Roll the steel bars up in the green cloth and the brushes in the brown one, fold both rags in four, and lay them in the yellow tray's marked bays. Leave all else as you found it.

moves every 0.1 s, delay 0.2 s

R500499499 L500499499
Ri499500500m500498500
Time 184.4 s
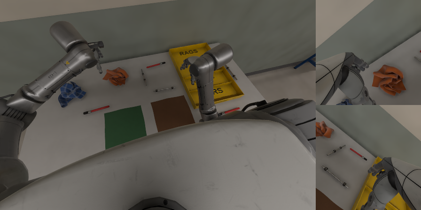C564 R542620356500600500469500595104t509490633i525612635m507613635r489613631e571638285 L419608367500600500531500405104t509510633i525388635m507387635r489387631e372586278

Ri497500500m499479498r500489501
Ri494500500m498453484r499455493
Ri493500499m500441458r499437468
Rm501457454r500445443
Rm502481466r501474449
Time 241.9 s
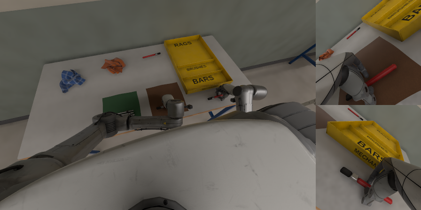C564 R609664347500600500470500595001t518539622i519565623m507547571r489545563e598632242 L517662327500600500525500403014t516471623i518428624m507453580r489457571e437622282

R499487499t500505499m500501498r500501499 L499487498
R498488499 L497487498
R493489498 L490487497e493496504
R487490497e494503501 L481488494e484497502
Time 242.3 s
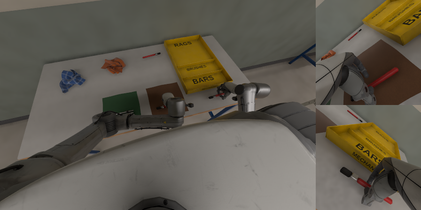C564 R608659347500600500470500595001t518539622i519565623m507547568r489546560e599631242 L517657327500600500525500403014t516471623i518428624m507453580r489457571e437621283

R480491495e488506500 L471489492e475500497
R473491494500501500500e486507498 L462490489e467501493
R470492493500502500500t500506498m500501500e485507497 L457490488e462500491
R469493492500502500500e483507497 L456490487e460499490
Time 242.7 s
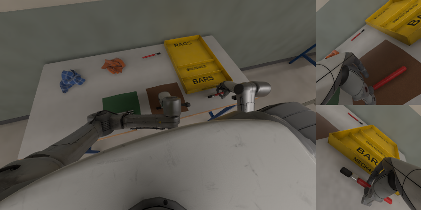C564 R602656346500600500470500595001t518539622i519565623m507548568r489546560e595633242 L508653325500600500525500403014t516471623i518428624m507453580r489457571e427621282

R469493493 L456490487e460497488
R469494493500501500500 L455491487e459496486
R469494493500502500500 L455491487e458494484
R469493493e485505498 L455491487e458492483
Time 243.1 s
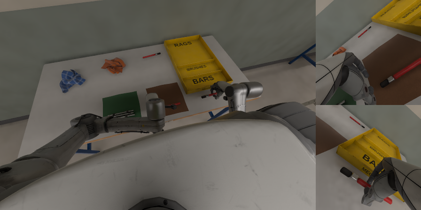C564 R590653343500600500473500596002t518539622i519565623m507549568r489546560e588636240 L490649320501600500525500403014t516471623i518428624m507453580r489457571e410620277

R467493493500501500500e496500496 L455491487e458490481
R465495492e495501496 L457493486e458489478
R462497492500501500500e496501497 L458495486e459487476
R457498492e498500498 L459497487e460485474
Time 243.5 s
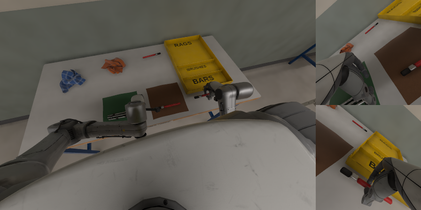C564 R577651340501600500475500597002t518539622i519565623m507549568r489546560e584638238 L471645315501600500525500403014t516471623i518428624m507453580r489457571e392616268

R455499492e502499500 L461499487e462484472
R454500492e496502503 L462500486e463482470
R457500493t500505498e497502505 L464500487
R462500494t500505498e493503506 L469499489e476492464
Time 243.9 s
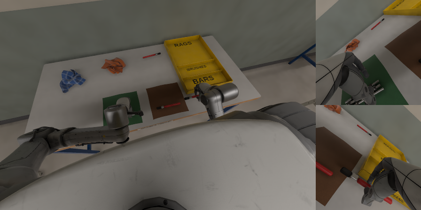C564 R559651338501600500476500597002t518539622i519565623m507549568r489546560e583638238 L455644310500600500525500403014t516471623i518428624m507453580r489457571e376610257

R466501494t500505498e493503507 L474499491500501500500e500523440
R465501493t500505498e495503509 L474499491e532554414
R464500493t500505498e492504510 L471499489e561565404
R462500493t500505498e494504514 L467500488e583560411
